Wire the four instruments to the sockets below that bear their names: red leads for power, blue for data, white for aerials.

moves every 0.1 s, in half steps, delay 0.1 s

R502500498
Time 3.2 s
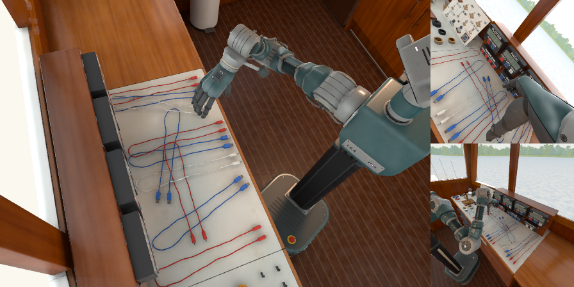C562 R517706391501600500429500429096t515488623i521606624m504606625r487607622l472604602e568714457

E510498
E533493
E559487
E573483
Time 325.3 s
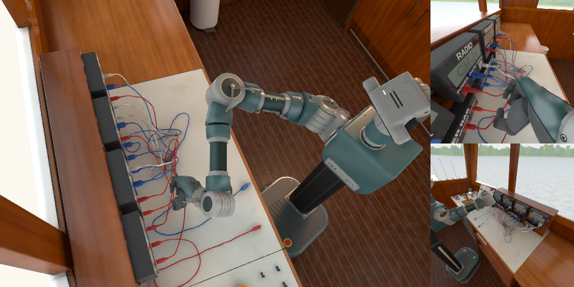C562 R487742325449584481484512598012t518528606i517566608m506544574r490540566l478539559e523682386

R597524516454574476500e496518534
R585528515457580475500e494526533
R577526513463586474500e496524534
R571528514472590472500
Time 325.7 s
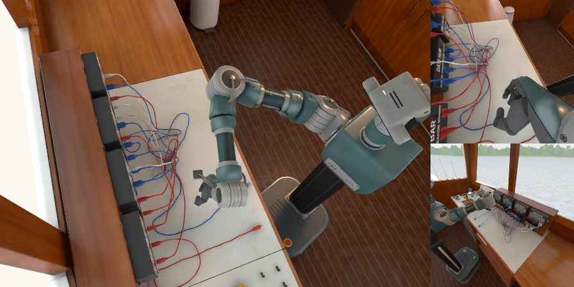C562 R507747328450584479533541585011t518528606i517566608m506543574r490540566l478539559e523683392

R565528512478592472500
R561530511485592469500
R559530513494592468500
R554532514499592465500
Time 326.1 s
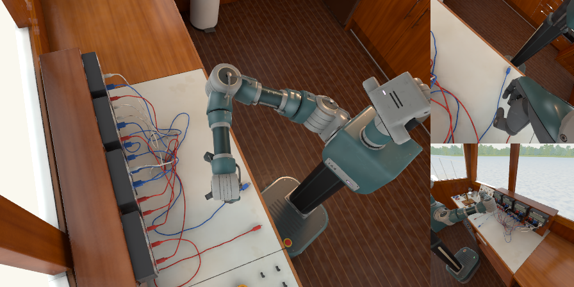C562 R521753332458591495582540540011t518528606i517566608m506543574r490540566l478539559e522689399

R548532514505592464500
R546536516512590462500
R543538517518586459500
R540542520523582458500
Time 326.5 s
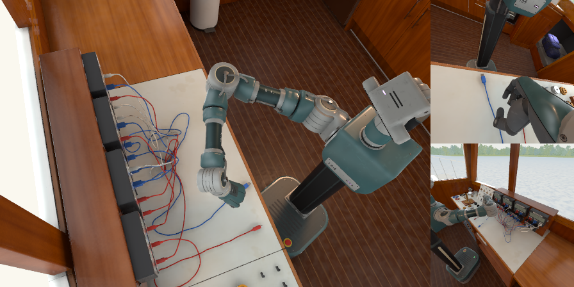C562 R532760335487598517597517480011t518528606i517566608m506543574r490540566l478539559e522696406

R537548526525578457500
R535552532527572459500
R526552535523554467500
R518548535516534477500
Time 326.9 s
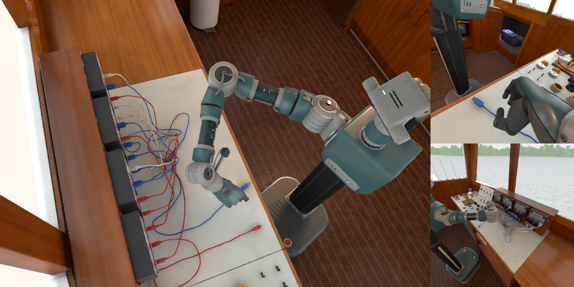C562 R541769341530591529573498432011t518528606i517566608m506543574r490540566l478539559e524704415

R510538527507516489500
R505526520
R501514511500500500500
R500506506
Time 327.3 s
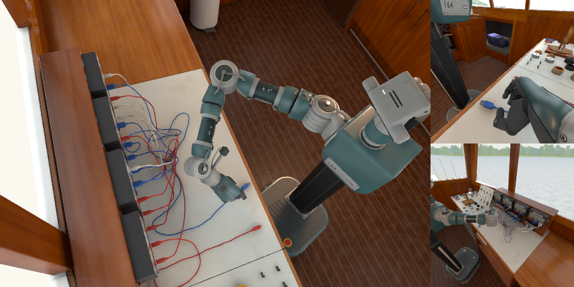C562 R544777347544585530561496421011t518528606i517566608m506543574r490540566l478539559e526708420

hold
hold
hold
R531508508500502502500
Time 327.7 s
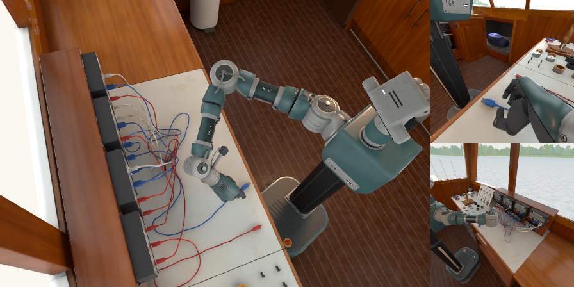C562 R543778347544585530561496421011t518528606i517566608m506543574r490540566l478539559e526708421

R554520516500504502500
R549532516e508502518
R525538508500502500500
R508536500500502500500
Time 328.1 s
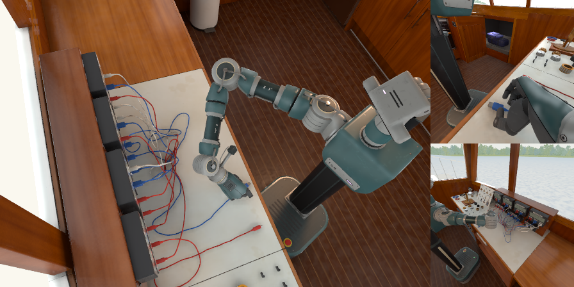C562 R551783350544585529560496420011t518528606i517566608m506543574r490540566l478539559e528709424

R504532499
R502522500
R502516500
R502508500
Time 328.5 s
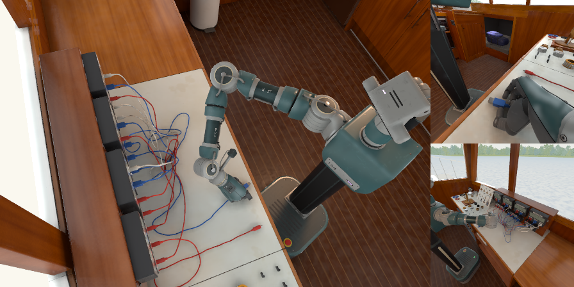C562 R551789350544585529559497419011t518528606i517566608m506543574r490540566l478539559e527711422

hold
hold
R504502499t499504501i500495500
R505500497
Ri501495500
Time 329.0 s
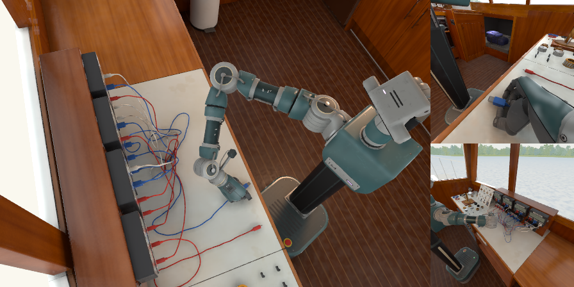C562 R551789350544585529559497419011t518529606i517565608m506543574r490540566l478539559e527711422

Rt499503500i501495500
Ri501495500
Rt499498500i500499500
R504498499t499503498i500495497m500500499r500500499l501500500
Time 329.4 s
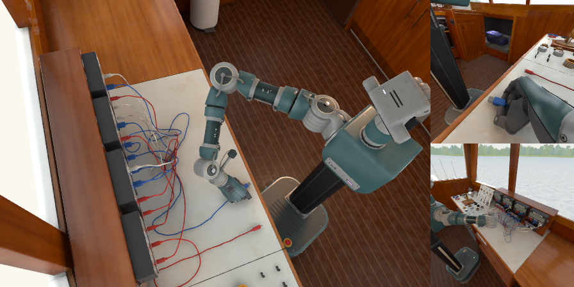C562 R551789350544585529559497419005t519532607i518560608m506543574r490540566l478539559e527711422

R504496499t500508496i501491495m500500497r500500497l501500498
R502488500t500510496i502490495
R502476500t500506498i501493497m500500497r500500497l501500497
R499462496t500504498i501494497m500500497r500500497
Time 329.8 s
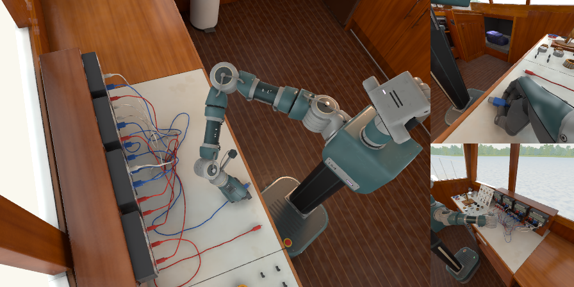C562 R552788350544585529559497419004t518532606i518559608m506543572r490540564l479540557e527711422

R495446486500498502500m500500497l501501498
R483422471493484511500m500500497r500500497l500500498
R473402458487464519500t500505498m500500497l500500498
R468406455485442525500m500500497r500501497l500500498
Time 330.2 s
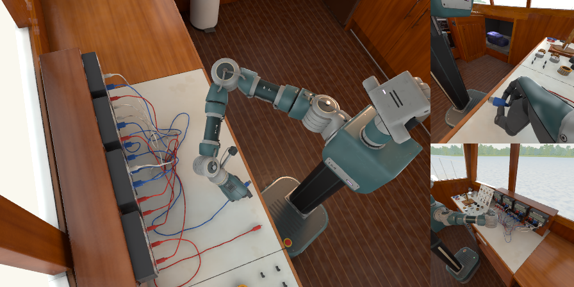C562 R550778347541587529562497422004t518532606i518559608m506543568r490540561l479540555e527708423

R469424457489426526500m500500497r500501497l500501498e472452413
R471442460500416527500t500506497i501493496m500500497l500501498
R472452464509410531500t500505497i501494497m500501498r500501498
R471460466508406535500t500506497i501493496l500501499
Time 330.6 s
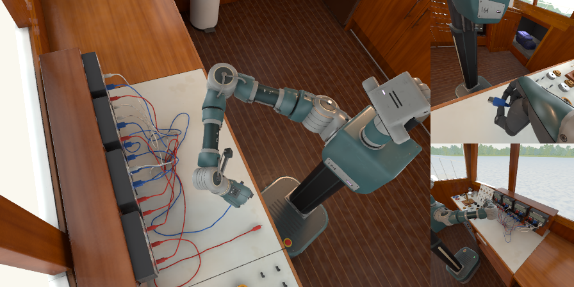C562 R541762339508594534591506460004t518532607i518559608m506543565r490541558l478541552e522698406

R471464468502402540500t500507497i501492496m500501499r500501499l500501499
R468466469495402538500t500508496i502490495m500501499r500501499
R465468468487400534500t500509495e507464463
R460472469485402525500t500508496r499501499e507470489
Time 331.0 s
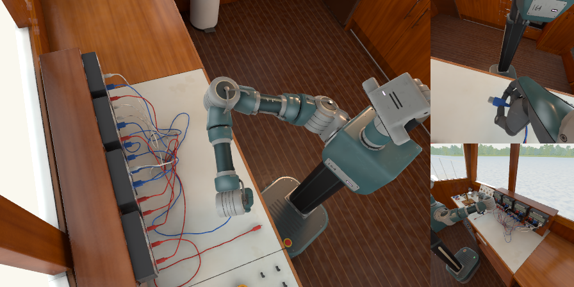C562 R533754332461589525591532526004t518533607i518559608m506545563r490542557l478542551e521690387

R457474467488404516500t500507496i501492495r499501499e505478503
R451474465497408505500t500504498i501494497
R444474459506410501500
R437478455521414507500e506478475
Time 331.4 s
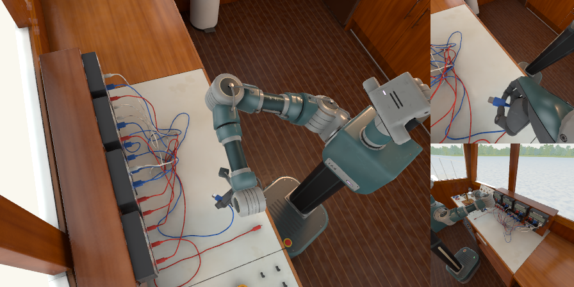C562 R522748323447583484551546573005t518533606i518559608m506545563r490543556l478542551e522685386

R432480450534416519500t500505497i501493496e515460450
R423482444544424523500t500506497i501492496e519460431
R412486439548432522500t501508496i502491495
R400494438545448517500t501509495i502490494
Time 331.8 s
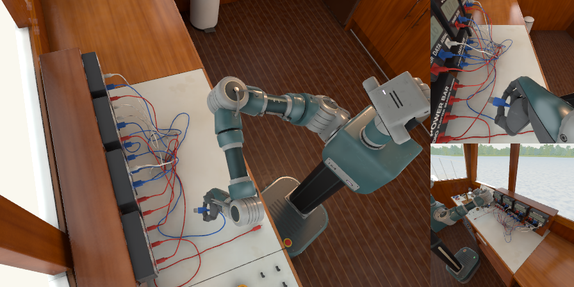C562 R508744313453584472496529596005t518533607i518559608m506545563r490543556l478542551e525679377

R395502441538462514500i502489494
R407506450523478508500t500510495
R427510463511490505500
R451508480
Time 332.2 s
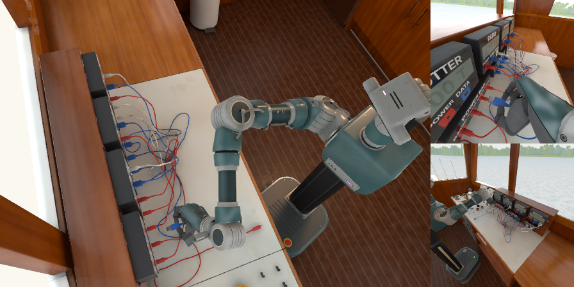C562 R487743301452586481466502594005t518533606i518559608m506545563r490543556l478542551e527680363

R470508486
R487504495t501509495i502490494
R497502497t500505497i501493496
R500500498t500504498i501494497
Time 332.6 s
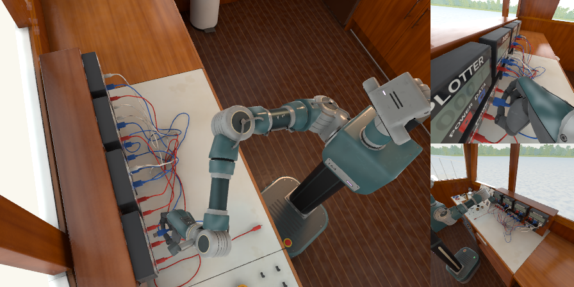C562 R479745298451586482465500594005t518533606i518559608m506545563r490543556l478542551e528683359

hold
hold
hold
R514494503
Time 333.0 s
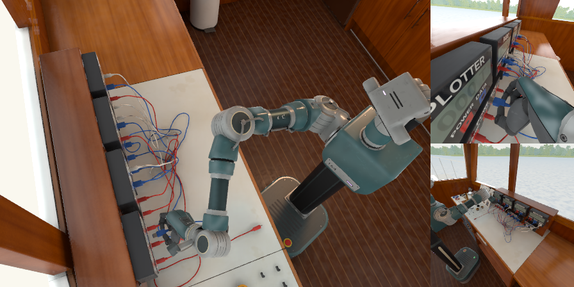C562 R478745298451585482465500594005t518533607i518559608m506545563r490543556l478542551e528683359

R519492507
hold
R502500500
R493504496
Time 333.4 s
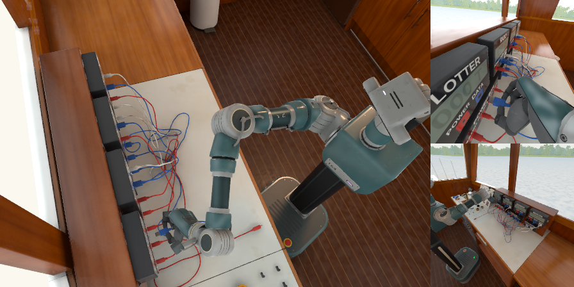C562 R480744299451585482465500594005t518533607i518559608m506545563r490543556l478542551e528682360

R491504494
R495502497
hold
hold
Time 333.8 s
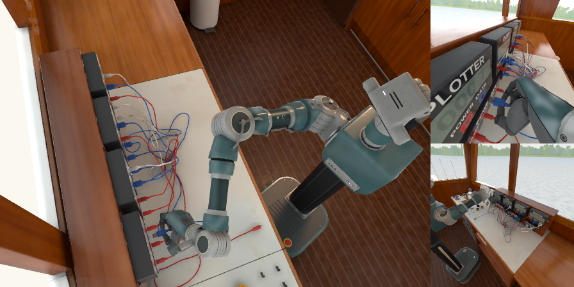C562 R478745298451585482465500594005t518533607i518559608m506545563r490543556l478542551e528683359

hold
hold
R493496494501504502500
R485494492503508505500
R485496492503506505500
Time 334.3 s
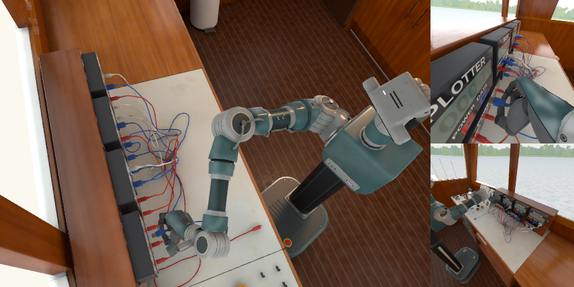C562 R477745298450585483467499594005t518533607i518559608m506545563r490543556l478542551e528683358

R491496496
R495498497
R495498497
R497500497
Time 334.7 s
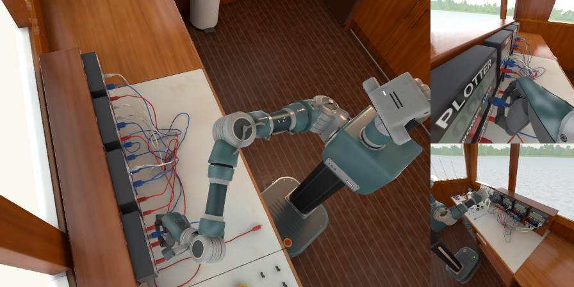C562 R474744297449584485469498595005t518533607i518559608m506545563r490543556l478542551e529684355

R496498499
hold
hold
Rt501506497i502492496
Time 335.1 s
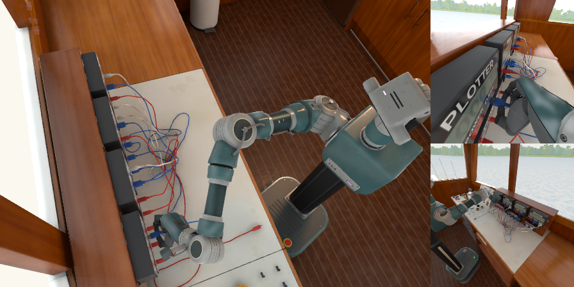C562 R474744296449584485469498595005t517533606i518559608m506545563r490543556l478542551e529684354

Rt501507496i502491495
Rt501508496i502490495
Rt501509496i502489494
Rt501510495i502488493
hold
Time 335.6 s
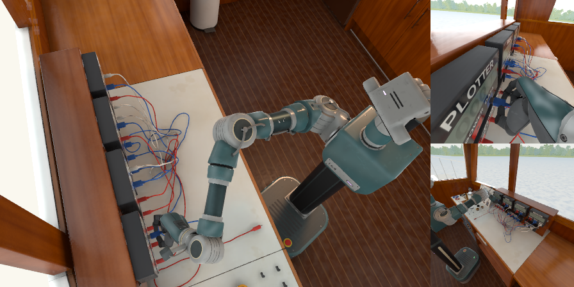C562 R473744297448584485469498595004t518533606i519559608m506545563r490543556l478542551e529685354

hold
R499498496t502513493i503485491m500500501r500500501
R498496493500502502500t503523486i504477484l501499501
R494496492500504502500t505530478i507472476
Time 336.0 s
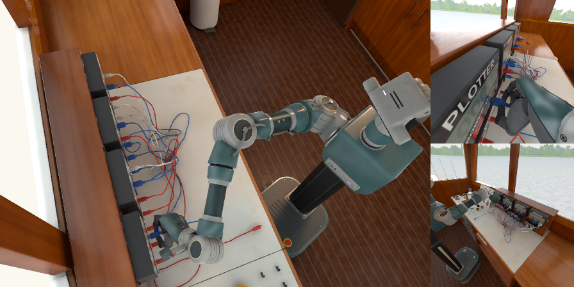C562 R473744296448584485469498595004t517533606i518559608m506545563r490543556l478542551e529685354

R491498494500506502500t505531476i508471474
R491496494t505532475i508469473m500500499r500501499l500501500
R489496493500502502500i508469472l500501499
R485498492t506530476
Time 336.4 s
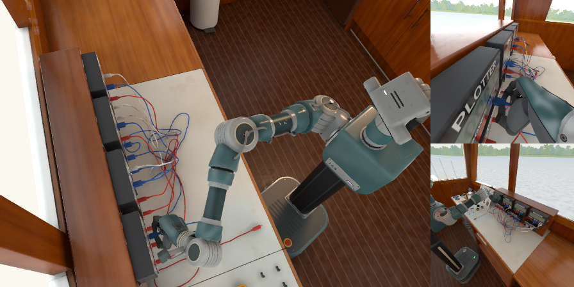C562 R472744295447584486472498596003t516535606i518562609m506545563r490543556l478542551e530686352

R487500495
hold
R496498499
hold
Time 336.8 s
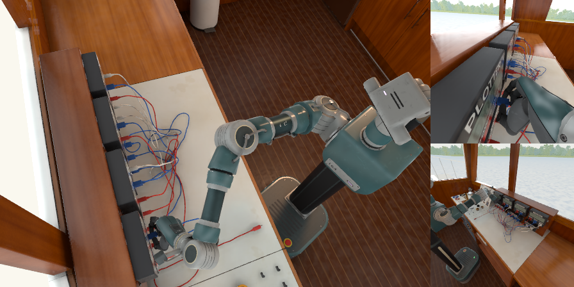C562 R470744294447584486472498596002t516537605i518563609m506545563r490543556l478542551e530687350

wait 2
R501498502t506525481i508468474m500500501r500500501l500500501
R505498503t503514492i504479487m500499505r500500503l501498502
R505498505t502498500i501496496m500501507r500496506l501497507
R506498508500500498500t501492502i499503499m500499509r500496506l501498507
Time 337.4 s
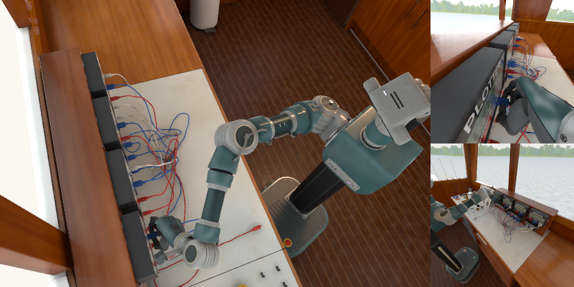C562 R470744294447584486472498596002t516537605i518563609m506545564r490543557l478542552e530686351

R512498509501498494500t501491502i499504498m500499508r500498506l500499506
R518498511500494490500t501492502i499505500m500499504r500500504
R524500512501492486500t500497500i500502500m500500502r500501503
R526502513501490486500t500501500
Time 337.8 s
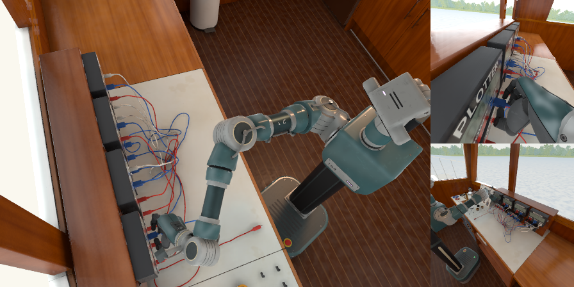C562 R472744296450586486470499595012t518527607i517566607m506544574r490540564l478539559e529685354

R518502509500494490500i500499500
hold
hold
hold
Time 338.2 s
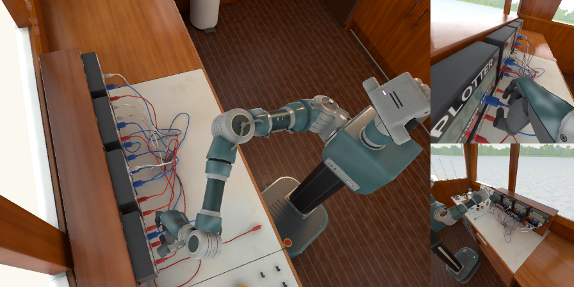C562 R475745298457589484466501594012t518528607i517566607m506544574r490540566l478539559e528684357

R504498499t500502499i500498500
R504498499t500504499i501495500
R502498499502498500500t500504500
R502498499t500503500i501495500
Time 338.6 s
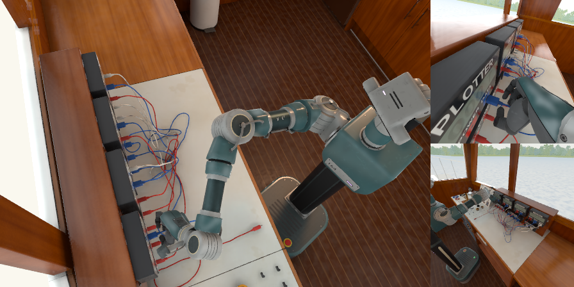C562 R476745298457589484466501594009t518530606i518564608m506544574r490540566l478539559e528684357

Rt500502500i500495500
Rt500502500i500495500
R502498499t500502500i500495500
Rt500503500i501495500
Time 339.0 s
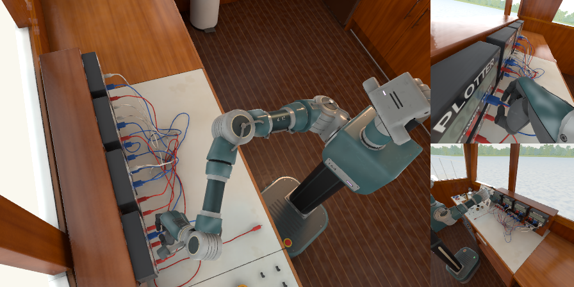C562 R475745298457589484465500594002t518533606i518558608m506544574r490540566l478539559e528684357

R500500498500504500500t500503500i501495500
R497500495500506502500t500503500i500501500
R495500495499506504500t500503498i500496498
R491498494499506504500t502510494i502489493m500500497r500500498l501500498
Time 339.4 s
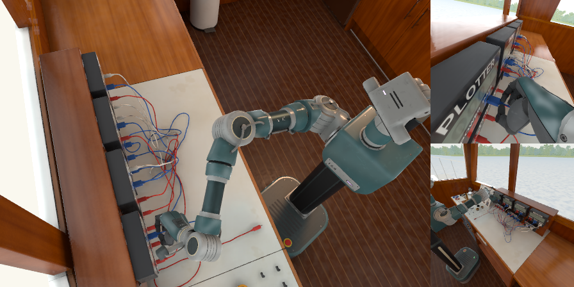C562 R475745297457589485467500594000t517536607i519554608m506544574r490540566l478539559e529685355

R487498495499506504500t503516490i504482489r500500497
R485498494499508504500t503517489i504482488m500500497l501501497
R483500494499508504500m500500497r500500497
R479500493497506503500m500500497r500500497l501500498
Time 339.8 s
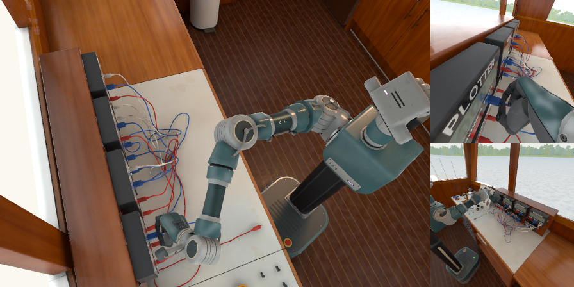C562 R475745297454588487471499596000t517537605i519553607m507544571r490540563l479539557e529686353

Rm500500497l500500498
R479498493500502502500m500500497r500500497l500500498
hold
Rm500500497r500501497l500501498
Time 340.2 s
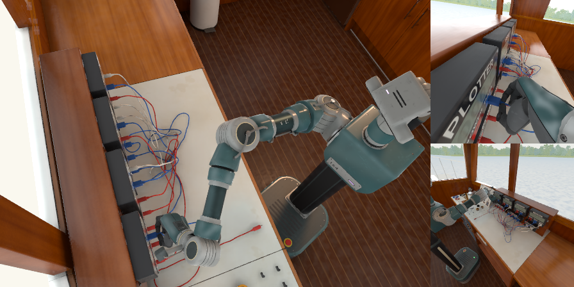C562 R474745297453587488474500597000t517538605i519554607m507544568r490540560l479540555e530687351

hold
Rm500500497r500501498l500501498
R481498493t503516490
R493498496t502510494i502489493m500500501r500500501l500500501
R504498501500500500500t501500500i500502499m500500506r500500504
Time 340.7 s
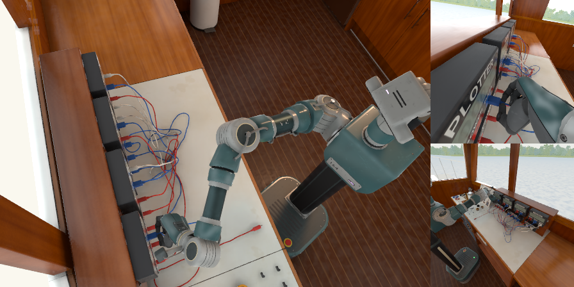C562 R474745297453587488475499597000t517538605i519554607m507544564r490541557l478541552e530687351

R508498502t500492502i498511501m500500509r500499508l500499505
R508496502t500489503i498513501m499500509l500499503
R519486505t501488503i498511501
R535472509t501492501i499504500m500500502r500500502l500500502
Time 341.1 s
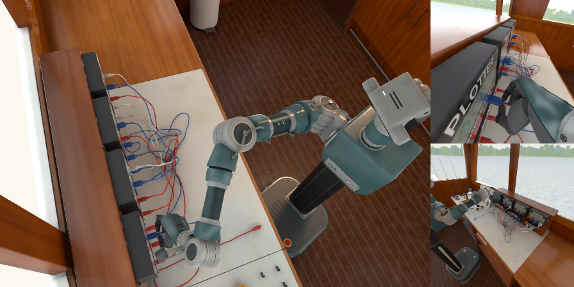C562 R475745297453587488474499597005t517533606i518562607m507544572r490540564l478540556e529686352

R566460516498502500500t500499499
R594458521494506499500t500502499i500499500
R613472526474524496500l501499502e500458543
R617492527455544491500e493472552
